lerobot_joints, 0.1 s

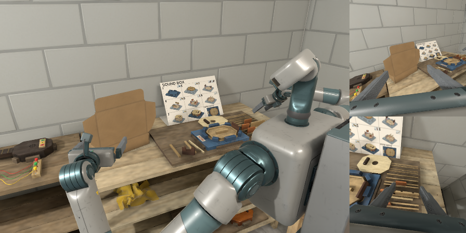R joints 119 97 -111 133 -123 71 56, 519 -544 148, 67 -19 -72, -27 -96 1, 80. L joints 13 45 44 124 -82 81 -14, 511 433 289, 77 -61 -17, -62 -79 3, 128. Torso joints 614. Base. Camera -262 704 737, 72 -55 -41, -61 -79 -2
{"right_j1.pos": 118.9, "right_j2.pos": 96.6, "right_j3.pos": -111.5, "right_j4.pos": 132.8, "right_j5.pos": -123.3, "right_j6.pos": 71.3, "right_j7.pos": 56.2, "right_grip.pos": 62, "left_j1.pos": 12.7, "left_j2.pos": 45.1, "left_j3.pos": 43.7, "left_j4.pos": 123.6, "left_j5.pos": -82.3, "left_j6.pos": 81.2, "left_j7.pos": -14.2, "left_grip.pos": 100, "t1.pos": 614.1, "forward.pos": 0.0, "left.pos": 0.0, "turn_left.pos": 0.0}

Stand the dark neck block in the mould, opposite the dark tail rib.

{"right_j1.pos": 116.9, "right_j2.pos": 87.6, "right_j3.pos": -111.6, "right_j4.pos": 137.2, "right_j5.pos": -124.8, "right_j6.pos": 78.2, "right_j7.pos": 71.8, "right_grip.pos": 70, "left_j1.pos": 12.7, "left_j2.pos": 45.1, "left_j3.pos": 43.7, "left_j4.pos": 123.5, "left_j5.pos": -82.2, "left_j6.pos": 81.2, "left_j7.pos": -14.3, "left_grip.pos": 100, "t1.pos": 614.1, "forward.pos": 0.0, "left.pos": 0.1, "turn_left.pos": 0.0}
